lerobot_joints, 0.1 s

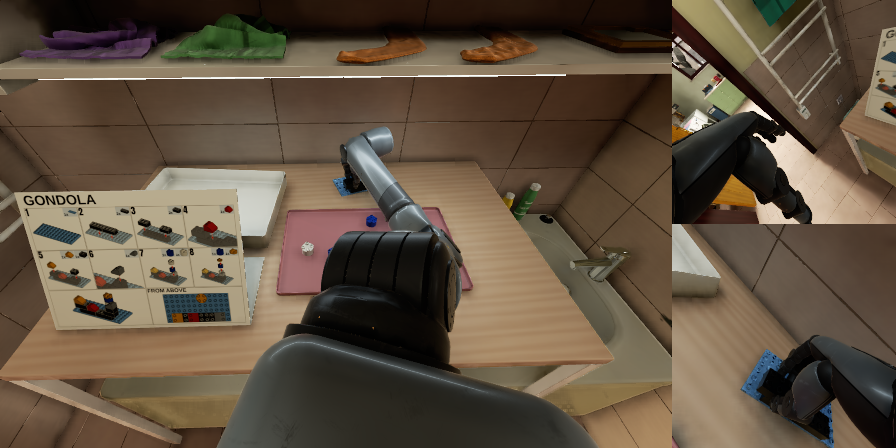R joints -21 43 52 79 39 -61 6, 220 -830 46, 2 -3 -100, 56 -83 3, 25, tips 16 25 123, 25 66 125, 6 67 124, -13 42 57. L joints 73 58 -46 123 64 -98 72, 551 88 348, 0 0 -100, -100 0 0, 96, tips 17 13 122, 29 -106 123, 6 -107 125, -18 -107 121. Torso joints 676. Base. Head -75 45. Camera 72 -77 594, 19 -69 -70, -96 -27 0
{"right_j1.pos": -20.7, "right_j2.pos": 43.3, "right_j3.pos": 51.5, "right_j4.pos": 78.8, "right_j5.pos": 38.9, "right_j6.pos": -61.2, "right_j7.pos": 6.5, "right_grip.pos": 27, "right_thumb_x.pos": 16.3, "right_thumb_y.pos": 24.8, "right_thumb_z.pos": 123.5, "right_index_x.pos": 25.3, "right_index_y.pos": 66.5, "right_index_z.pos": 124.9, "right_middle_x.pos": 5.6, "right_middle_y.pos": 67.0, "right_middle_z.pos": 124.3, "right_ring_x.pos": -13.5, "right_ring_y.pos": 42.3, "right_ring_z.pos": 56.9, "left_j1.pos": 73.4, "left_j2.pos": 58.3, "left_j3.pos": -46.0, "left_j4.pos": 122.7, "left_j5.pos": 63.9, "left_j6.pos": -98.2, "left_j7.pos": 72.0, "left_grip.pos": 100, "left_thumb_x.pos": 16.9, "left_thumb_y.pos": 12.6, "left_thumb_z.pos": 122.0, "left_index_x.pos": 29.1, "left_index_y.pos": -106.0, "left_index_z.pos": 123.5, "left_middle_x.pos": 5.6, "left_middle_y.pos": -106.9, "left_middle_z.pos": 124.6, "left_ring_x.pos": -18.0, "left_ring_y.pos": -107.0, "left_ring_z.pos": 121.0, "t1.pos": 676.4, "forward.pos": 0.0, "left.pos": 0.0, "turn_left.pos": 0.0, "pan.pos": -74.6, "tilt.pos": 44.6}

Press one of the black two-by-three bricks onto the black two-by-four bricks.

{"right_j1.pos": -20.7, "right_j2.pos": 43.2, "right_j3.pos": 51.5, "right_j4.pos": 78.6, "right_j5.pos": 39.0, "right_j6.pos": -61.2, "right_j7.pos": 6.4, "right_grip.pos": 11, "right_thumb_x.pos": 21.3, "right_thumb_y.pos": 52.8, "right_thumb_z.pos": 114.5, "right_index_x.pos": 24.3, "right_index_y.pos": 50.9, "right_index_z.pos": 120.4, "right_middle_x.pos": 5.6, "right_middle_y.pos": 53.4, "right_middle_z.pos": 119.2, "right_ring_x.pos": -13.5, "right_ring_y.pos": 43.3, "right_ring_z.pos": 55.9, "left_j1.pos": 73.5, "left_j2.pos": 58.2, "left_j3.pos": -46.0, "left_j4.pos": 122.6, "left_j5.pos": 63.9, "left_j6.pos": -98.3, "left_j7.pos": 72.0, "left_grip.pos": 100, "left_thumb_x.pos": 16.9, "left_thumb_y.pos": 12.7, "left_thumb_z.pos": 122.0, "left_index_x.pos": 29.1, "left_index_y.pos": -106.0, "left_index_z.pos": 123.5, "left_middle_x.pos": 5.6, "left_middle_y.pos": -106.9, "left_middle_z.pos": 124.6, "left_ring_x.pos": -18.0, "left_ring_y.pos": -107.0, "left_ring_z.pos": 121.0, "t1.pos": 676.3, "forward.pos": 0.0, "left.pos": 0.0, "turn_left.pos": 0.0, "pan.pos": -74.6, "tilt.pos": 44.6}
